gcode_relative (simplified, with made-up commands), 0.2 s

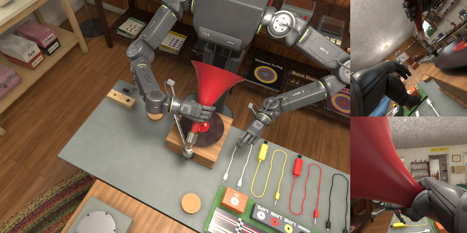R 468 95 313, -64 59 -49, 37 80 48, 15, tips 12 22 102, 17 57 104, 3 43 104, -10 45 100, -23 52 91. L 459 261 150, 59 -17 -79, -76 20 -62, 52, tips 13 -7 105, 20 -72 106, 5 -71 105, -8 -34 56, -18 -33 50. Base. Camera 938 162 989, -48 -21 -85, -44 90 3

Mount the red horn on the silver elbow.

T1 G91 G1 X-3.1 Y-0.2 Z-1.9 A0.1 B-1.5 C-0.2 S0.0
T2 G91 G1 X0.0 Y0.0 Z0.0 A0.0 B0.0 C0.0 S51.9
